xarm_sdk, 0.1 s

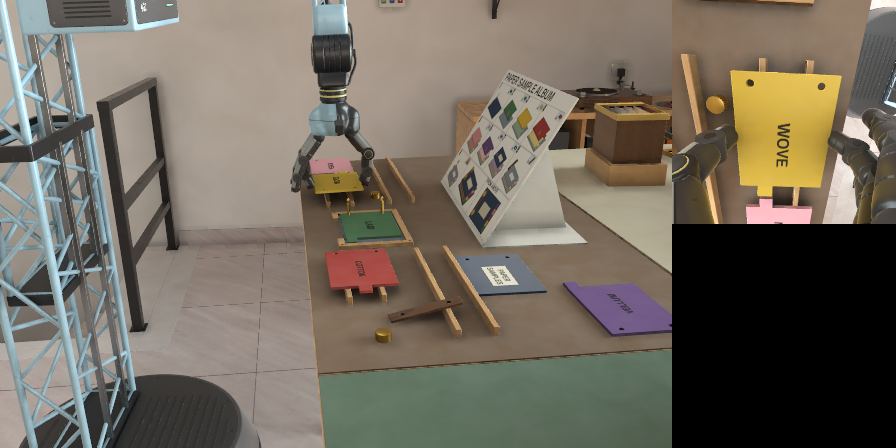R 522 107 43, 1 0 -100, -100 -7 -1, 100, tips 0 -64 176, 30 94 176, 0 60 178, -30 95 176. Camera 526 -1330 448, -1 94 -34, 100 -1 -3
arm.set_servo_cartesian([521.7, 107.1, 43.1, -179.7, -0.2, -86.0])
arm.set_gripper_position(558)
arm.move_thumb(0.0, -63.6, 176.1)
arm.move_index(30.3, 94.0, 176.0)
arm.move_middle(0.0, 59.7, 178.1)
arm.move_ring(-30.3, 95.2, 176.3)

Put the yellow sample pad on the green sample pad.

arm.set_servo_cartesian([521.9, 107.1, 54.1, -179.8, -0.1, -86.1])
arm.set_gripper_position(477)
arm.move_thumb(0.0, -46.7, 176.2)
arm.move_index(30.3, 94.1, 175.9)
arm.move_middle(0.0, 35.4, 176.7)
arm.move_ring(-30.3, 95.6, 176.3)
